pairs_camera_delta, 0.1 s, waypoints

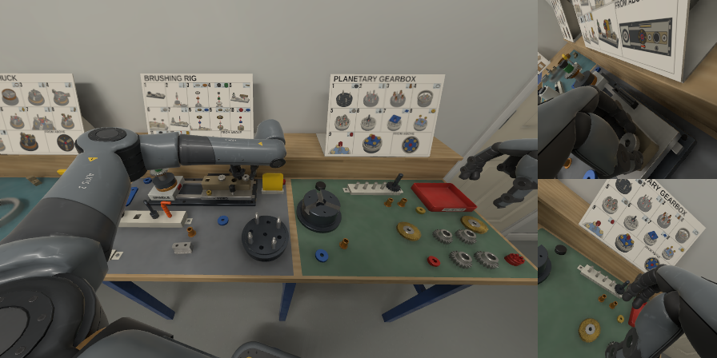R 445 15 367, 0 74 67, 9 -66 74, 62, tips 17 7 124, 27 86 125, 6 86 125, -13 40 67. L -87 -13 680, 1 74 68, 96 19 -23, 25, tips 17 -25 124, 25 -65 124, 6 -69 125, -13 -40 66. Base. Head 15 42. Camera 1401, 0 -74 -67

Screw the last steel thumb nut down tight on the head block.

R: position x=+0 y=+0 z=+0 rotation rx=-0.2 ry=+0.3 rz=+0.3 thumb thumb_x=+0 thumb_y=+0 thumb_z=+0 index index_x=+0 index_y=+0 index_z=+0 middle middle_x=+0 middle_y=+0 middle_z=+0 ring ring_x=+0 ring_y=+0 ring_z=+0 | L: position x=+0 y=+1 z=+0 rotation rx=-0.5 ry=+1.1 rz=+1.7 grip=-7 thumb thumb_x=+0 thumb_y=-4 thumb_z=+0 index index_x=+0 index_y=+2 index_z=+0 middle middle_x=+0 middle_y=+5 middle_z=+0 ring ring_x=+0 ring_y=+0 ring_z=+0 | base forward=+0 left=+0 turn_left=+0.0 | head pan=+0.2 tilt=+0.0
